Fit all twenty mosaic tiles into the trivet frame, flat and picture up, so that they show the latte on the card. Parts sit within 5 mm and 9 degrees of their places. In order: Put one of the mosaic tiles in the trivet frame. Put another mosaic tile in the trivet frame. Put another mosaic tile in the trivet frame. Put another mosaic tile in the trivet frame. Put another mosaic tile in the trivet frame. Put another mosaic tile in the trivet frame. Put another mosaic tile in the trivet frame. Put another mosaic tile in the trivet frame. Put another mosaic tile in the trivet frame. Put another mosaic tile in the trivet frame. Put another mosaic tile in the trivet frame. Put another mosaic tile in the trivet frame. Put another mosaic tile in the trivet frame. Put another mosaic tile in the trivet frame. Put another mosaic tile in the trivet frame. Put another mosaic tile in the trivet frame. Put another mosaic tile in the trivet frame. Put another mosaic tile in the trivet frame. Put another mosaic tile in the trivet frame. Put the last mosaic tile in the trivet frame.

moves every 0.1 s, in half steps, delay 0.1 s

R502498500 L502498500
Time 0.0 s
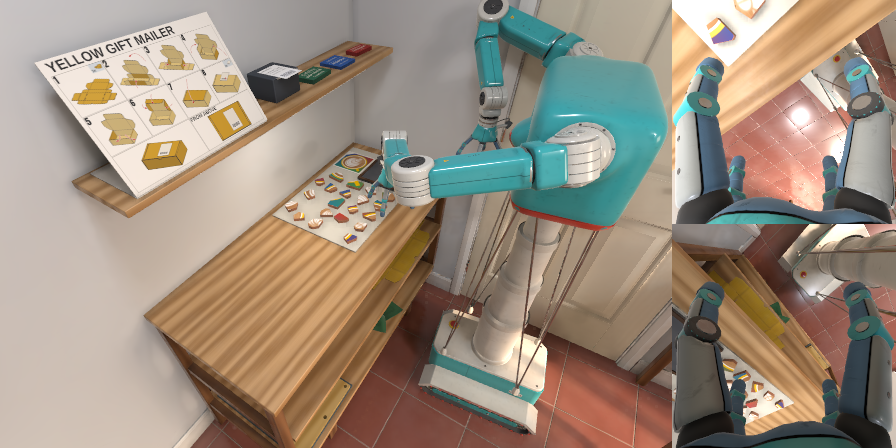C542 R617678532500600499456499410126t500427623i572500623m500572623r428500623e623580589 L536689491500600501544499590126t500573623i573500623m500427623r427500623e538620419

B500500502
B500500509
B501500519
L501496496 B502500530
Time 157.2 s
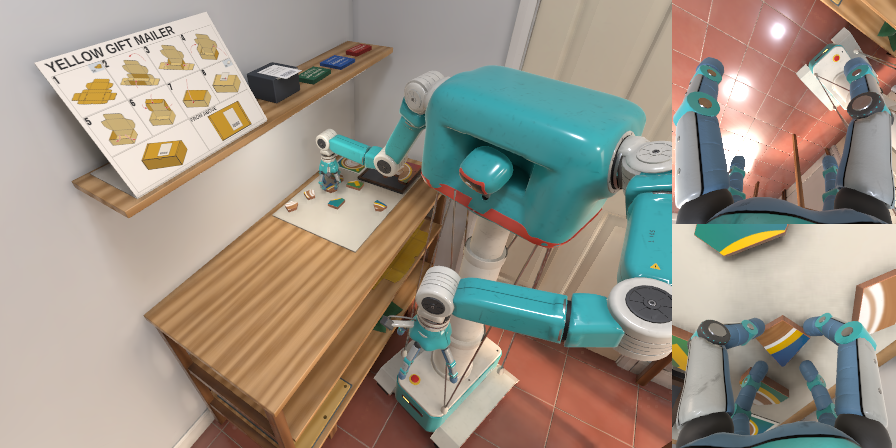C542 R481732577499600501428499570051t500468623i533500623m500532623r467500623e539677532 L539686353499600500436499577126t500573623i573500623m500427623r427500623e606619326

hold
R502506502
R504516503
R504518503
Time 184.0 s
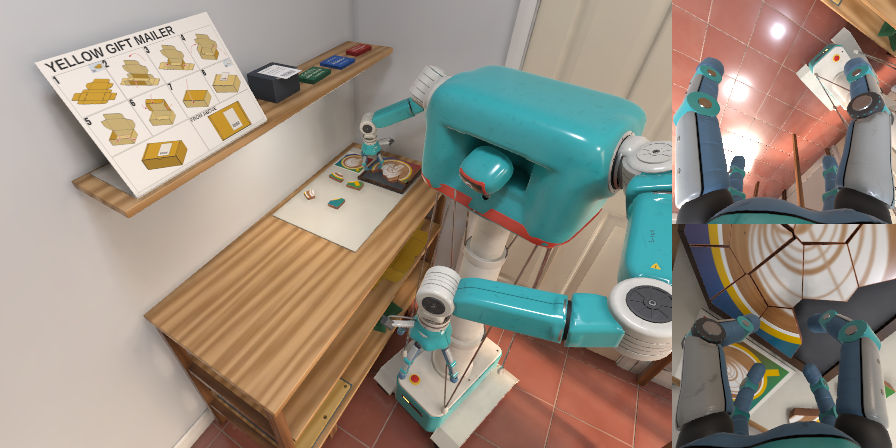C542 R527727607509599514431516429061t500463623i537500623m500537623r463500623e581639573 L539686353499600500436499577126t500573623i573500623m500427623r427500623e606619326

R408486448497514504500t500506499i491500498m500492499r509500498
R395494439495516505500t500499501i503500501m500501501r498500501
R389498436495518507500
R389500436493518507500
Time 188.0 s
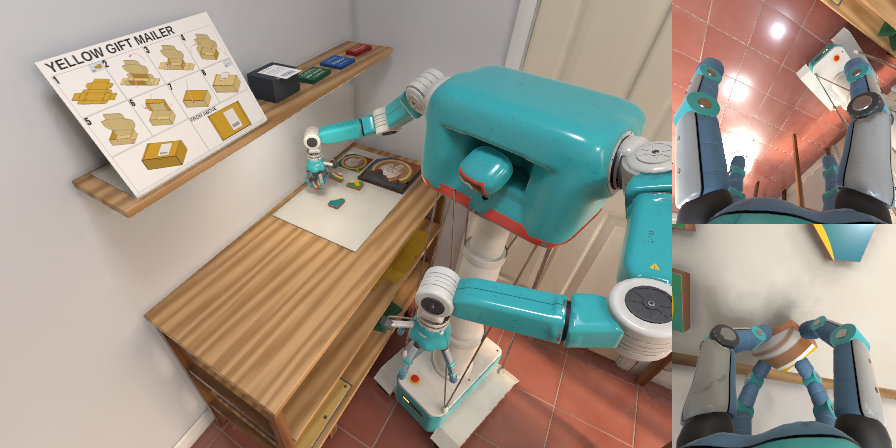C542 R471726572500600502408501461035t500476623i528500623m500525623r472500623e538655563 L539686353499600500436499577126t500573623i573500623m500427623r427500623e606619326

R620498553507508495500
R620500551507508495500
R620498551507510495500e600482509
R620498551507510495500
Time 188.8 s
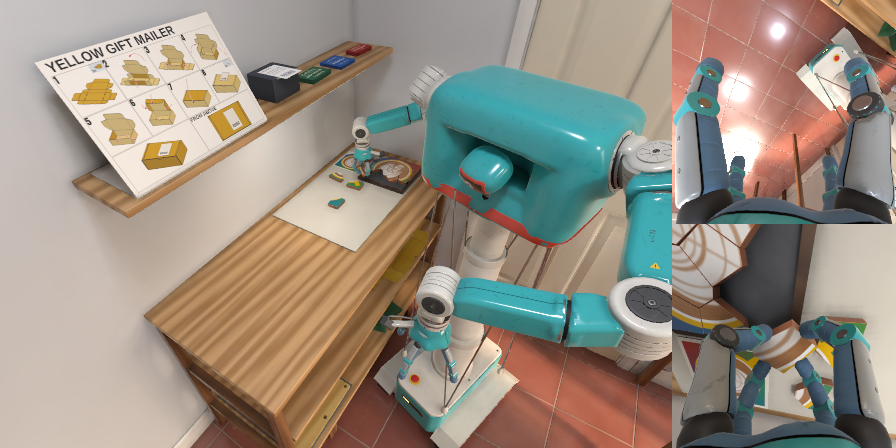C542 R522726594508599513404511474035t500476623i528500623m500525623r472500623e580646569 L539686353499600500436499577126t500573623i573500623m500427623r427500623e606619326

R564510526504504497500
R539506517504502497500
R517502508
hold
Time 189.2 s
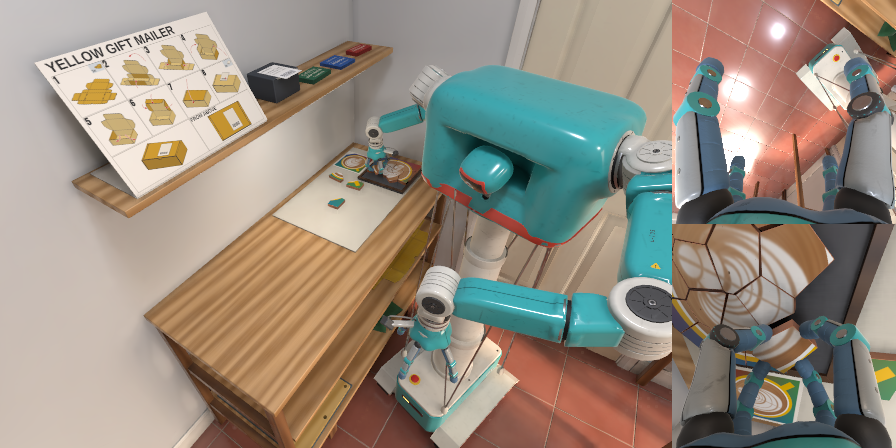C542 R534728600510598516404513476035t500476623i528500623m500525623r472500623e589643568 L539686353499600500436499577126t500573623i573500623m500427623r427500623e606619326

hold
hold
hold
hold
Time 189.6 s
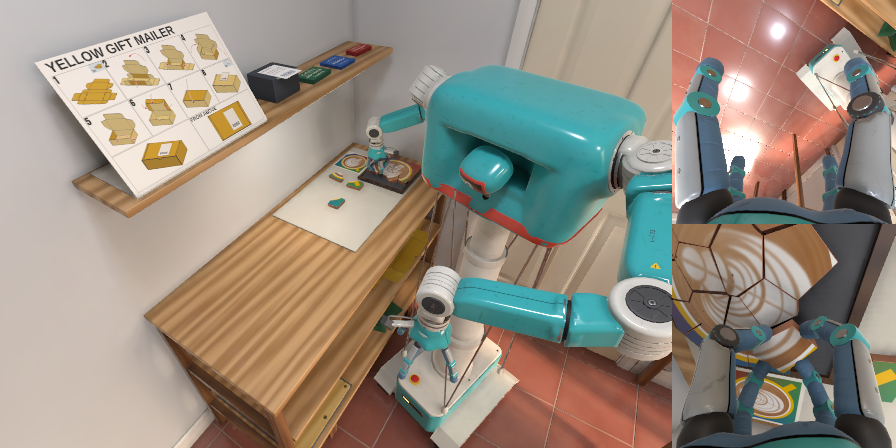C542 R535728600510598516404513476035t500476623i528500623m500525623r472500623e590643567 L539686353499600500436499577126t500573623i573500623m500427623r427500623e606619326

R498498498
hold
hold
hold
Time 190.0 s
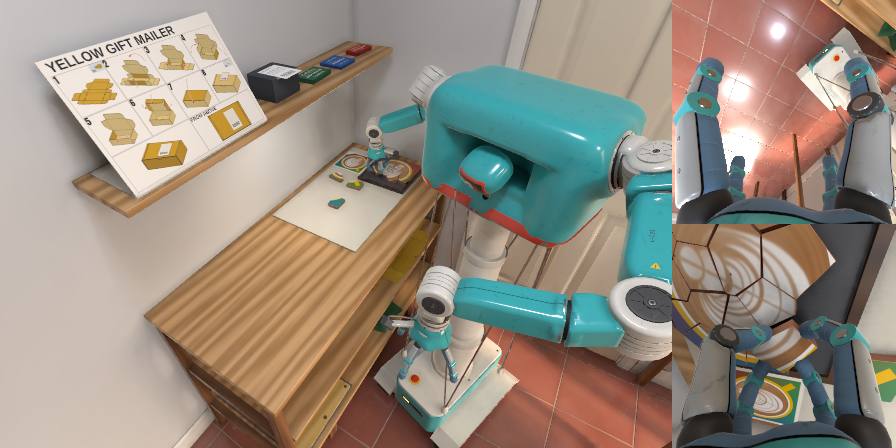C542 R534728599510598516404513476035t500476623i528500623m500525623r472500623e590643568 L539686353499600500436499577126t500573623i573500623m500427623r427500623e606619326

R500498498
R495498495502502500500
R495500493504502497500
R497504496
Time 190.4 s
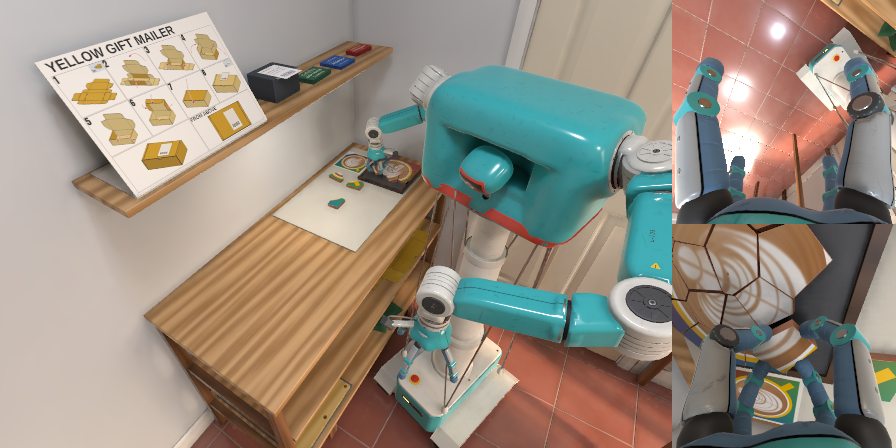C542 R534728599510598517404514477035t500476623i528500623m500525623r472500623e589643567 L539686353499600500436499577126t500573623i573500623m500427623r427500623e606619326

R498508500
R500510500
R500510500
R500510500
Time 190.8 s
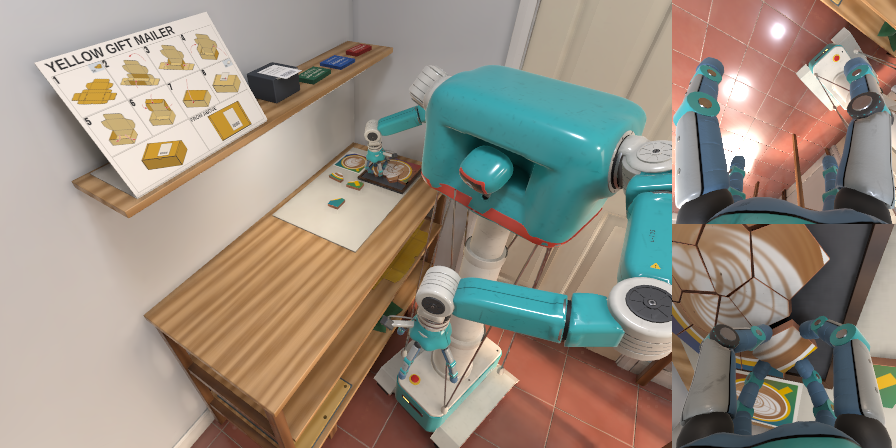C542 R533731598511598518404515478035t500476623i528500623m500525623r472500623e588645567 L539686353499600500436499577126t500573623i573500623m500427623r427500623e606619326

R500508500
R502506502
R504502503t500515493i477500491m499479490r524500490
Rt500507497i489500496m499489496r512500496
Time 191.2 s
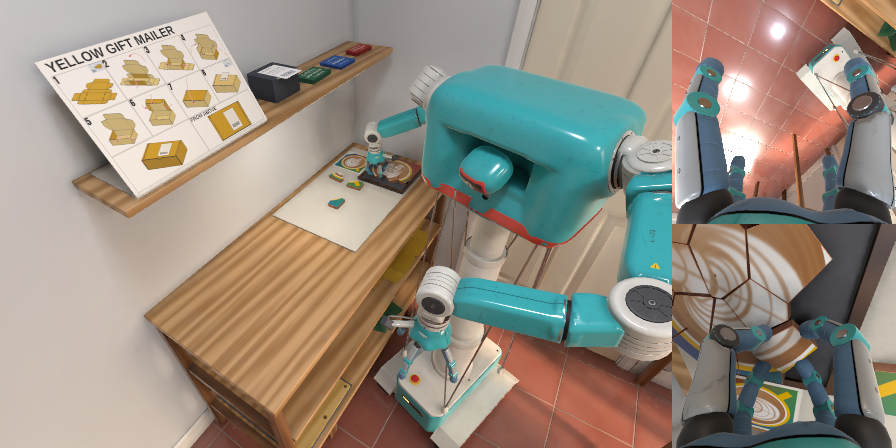C542 R534733599511598518404515478035t500476623i528500623m500525623r472500623e587646567 L539686353499600500436499577126t500573623i573500623m500427623r427500623e606619326

R502498502t500499500i500500501m500500501r500500501
Rt500498500i501500500m500502500r499500500
Rt500498500i502500500m500503500r497500500
Rt500497500i503500499m500503499r497500499
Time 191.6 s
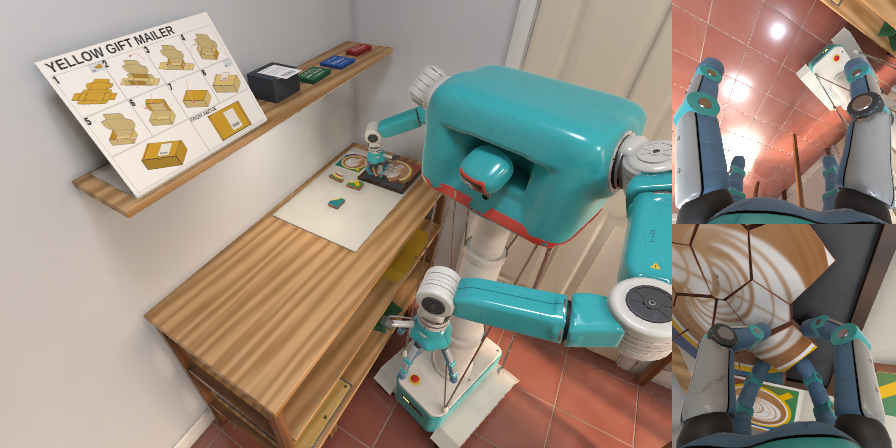C542 R534733599511598518404515478040t500474623i530500624m500527623r470500624e588646567 L539686353499600500436499577126t500573623i573500623m500427623r427500623e606619326

Rt500494500i506500500m500506500r495500500
Rt500494500i504500500r497500500
Ri501500500
Rm500502500
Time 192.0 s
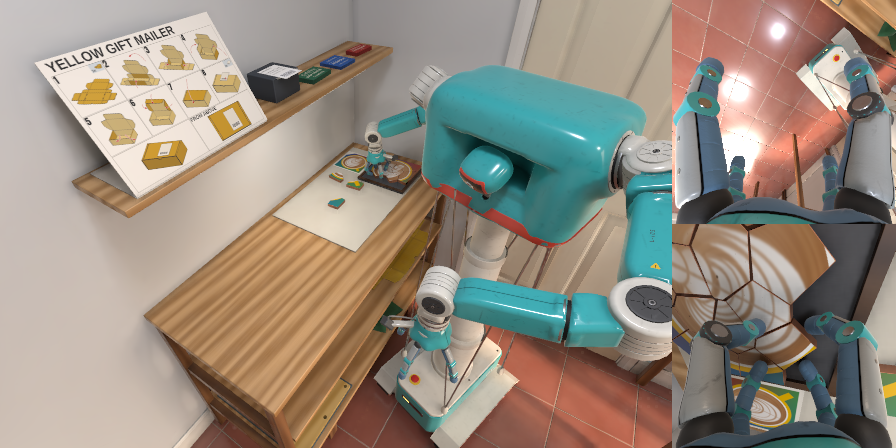C542 R534733599511598518404515478051t500468623i534500623m500532623r466500624e588646567 L539686353499600500436499577126t500573623i573500623m500427623r427500623e606619326

hold
hold
R500490500
R498482500
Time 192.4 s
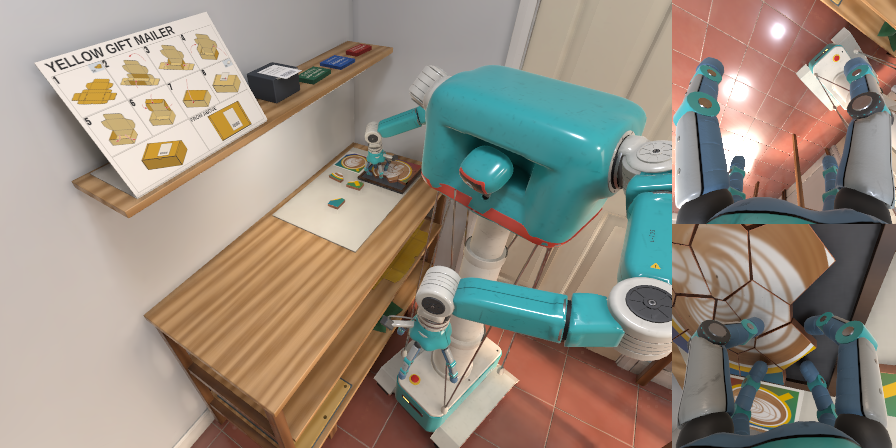C542 R534733599511598518404515478053t500467623i534500623m500533623r466500624e588646567 L539686353499600500436499577126t500573623i573500623m500427623r427500623e606619326

R493474495498498500500
R488470485498494500500t500496500i504500500m500504500r496500500
R469472468496488501500t500491500i508500500m500509500r492500500
R449480448492482501500
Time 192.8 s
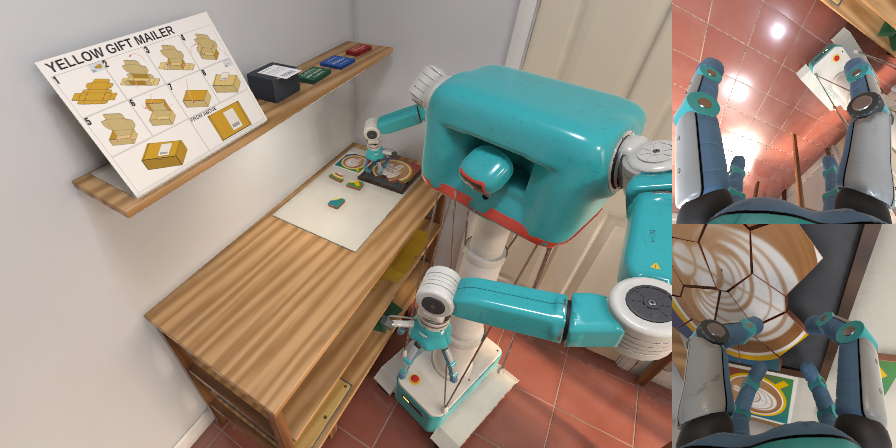C542 R532727597510598517404514474057t500465623i535500623m500535623r465500624e589644568 L539686353499600500436499577126t500573623i573500623m500427623r427500623e606619326

R430488429490476501500e466518502
R418494416488472502500
R413498411486470504500
R412500411486470504500
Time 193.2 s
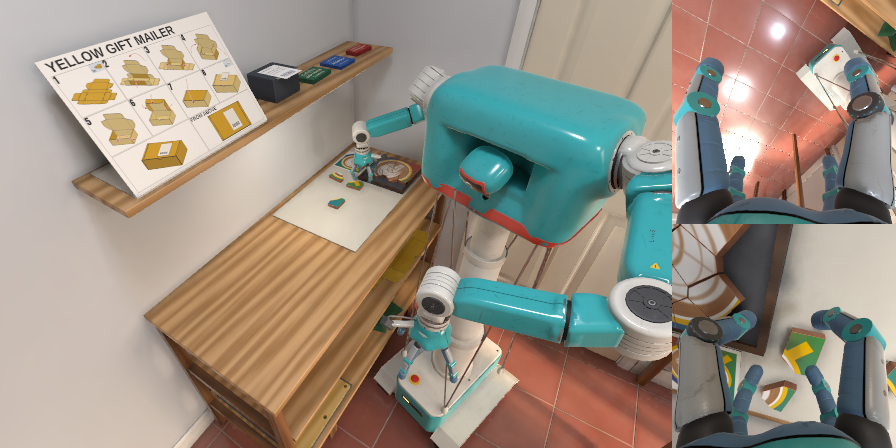C542 R516725581506599511411511456070t500458623i541500623m500541623r459500623e582646569 L539686353499600500436499577126t500573623i573500623m500427623r427500623e606619326

R413504411488468504500
R414512413491468505500
R423520419491472505500
R434524432491478505500
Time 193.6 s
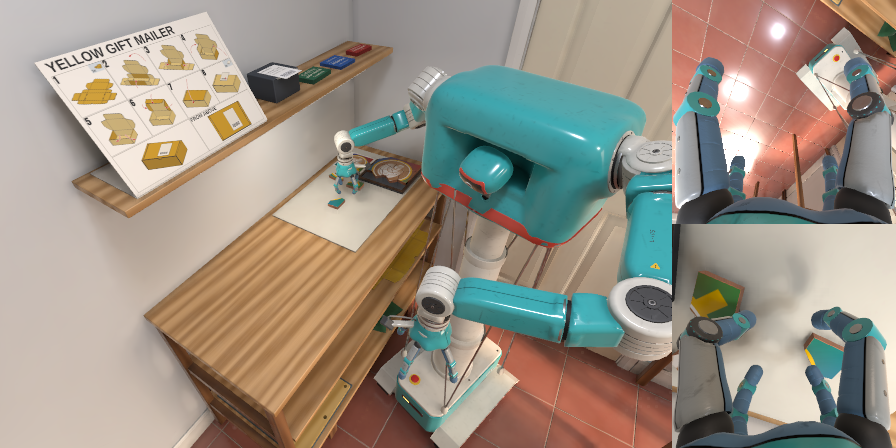C542 R497728561501600504423504436070t500458623i541500623m500542623r459500623e567652568 L539686353499600500436499577126t500573623i573500623m500427623r427500623e606619326

R453520452492484503500
R472514471496490503500
R488508487
hold
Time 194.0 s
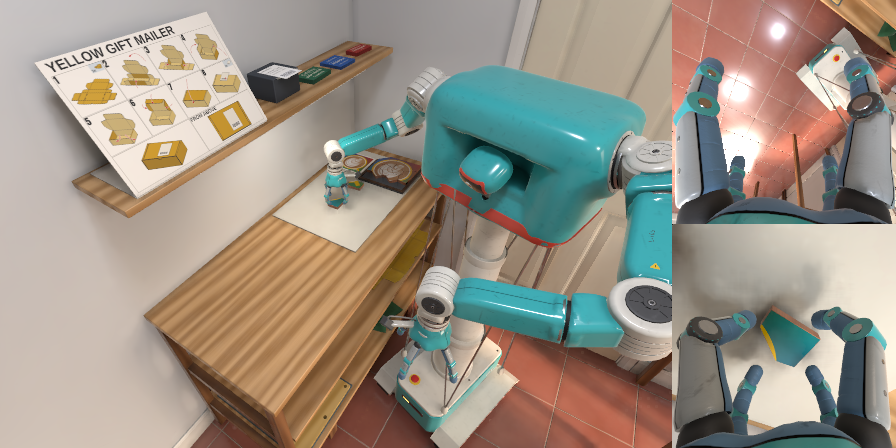C542 R488732552499600500430499428070t500458623i541500623m500542623r459500623e557657564 L539686353499600500436499577126t500573623i573500623m500427623r427500623e606619326

hold
hold
hold
hold
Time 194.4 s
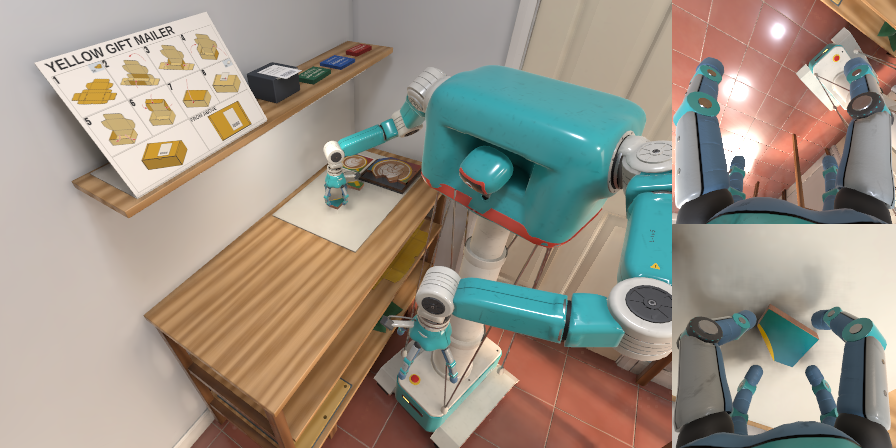C542 R488732551499600500430499428070t500458623i541500623m500542623r459500623e557657564 L539686353499600500436499577126t500573623i573500623m500427623r427500623e606619326

R502498502
hold
hold
hold
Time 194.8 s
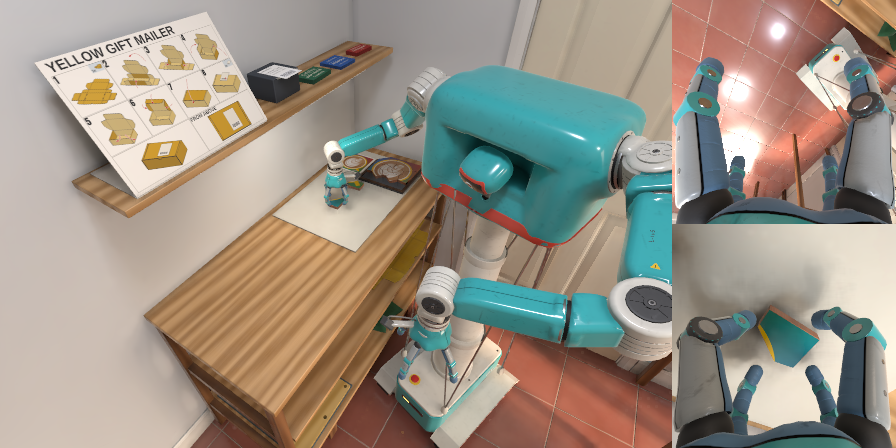C542 R488732552499600500430499428070t500458623i541500623m500542623r459500623e557657564 L539686353499600500436499577126t500573623i573500623m500427623r427500623e606619326

R502506502
R502516502
R502518500
R500512500t500504500i496500500m500496500r504500500
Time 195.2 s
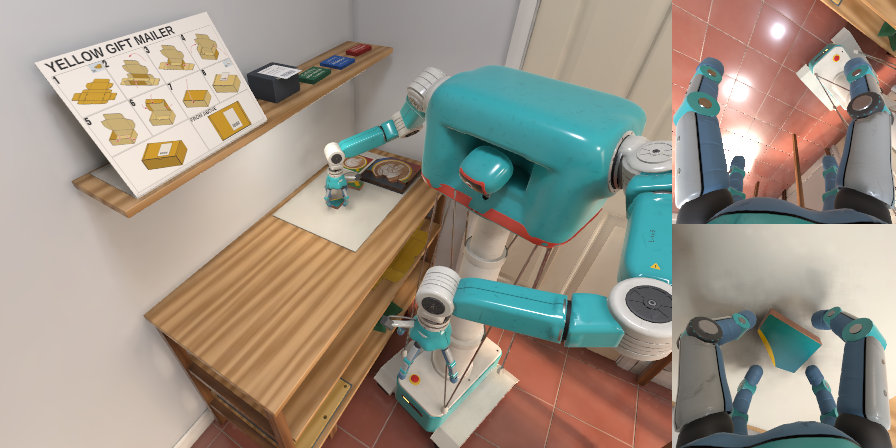C542 R488735552499600500430499428070t500458623i541500623m500542623r459500623e557658563 L539686353499600500436499577126t500573623i573500623m500427623r427500623e606619326

R500506500t500505500i495500500m500495500r505500500
Rt500505500i495500500m500495500r505500500
Rt500505500i495500500m500495500r506500500
Rt500505500i495500500m500495500r506500500
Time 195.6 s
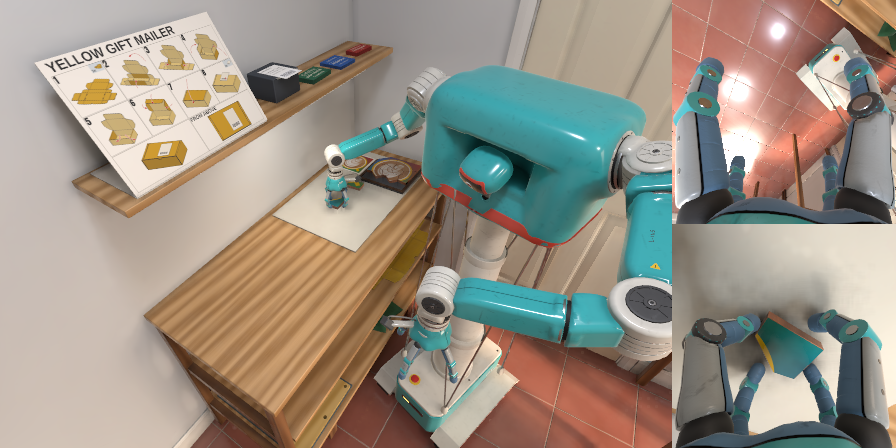C542 R488736552499600500430499428061t500463623i537500623m500538623r463500624e556659563 L539686353499600500436499577126t500573623i573500623m500427623r427500623e606619326

Rt500500499i495500500m500499500r506500500
Rt500499500i495500500r506500500
Ri495500500r506500500
Ri495500500r506500500
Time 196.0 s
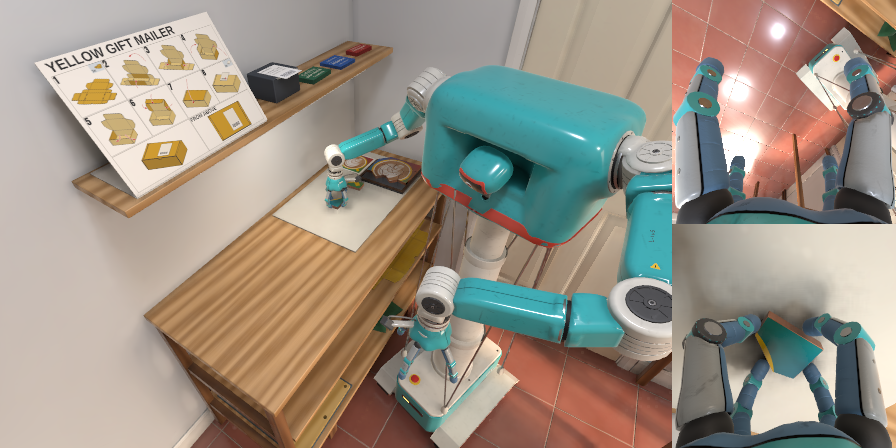C542 R488736552499600500430499428061t500463623i531500623m500537623r470500624e556659563 L539686353499600500436499577126t500573623i573500623m500427623r427500623e606619326

Ri495500500r506500500
Ri495500500r501500500
Rt500505499i494500498m500493499r507500497
Rt500511497i485500494m500484496r516500493
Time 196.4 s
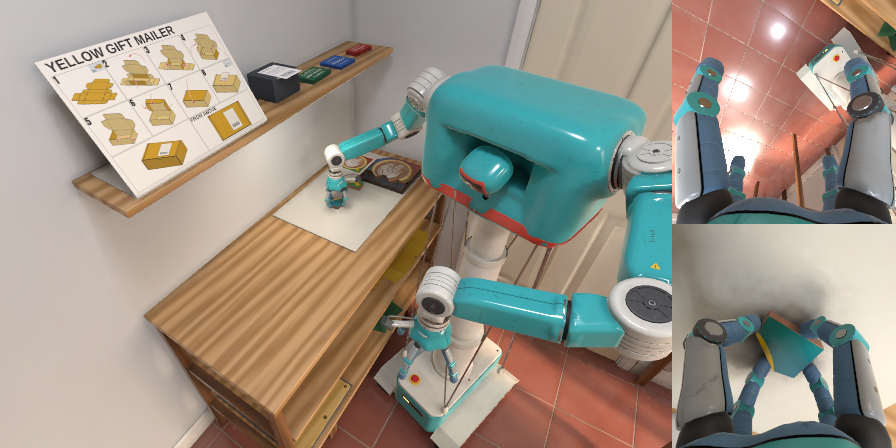C542 R488736552499600500430499428061t500463623i528500624m500537623r472500624e556659563 L539686353499600500436499577126t500573623i573500623m500427623r427500623e606619326

Rt500517495i478500490m500476492r524500489
Rt500516495i477500489m500475491r524500489
hold
Ri478500490
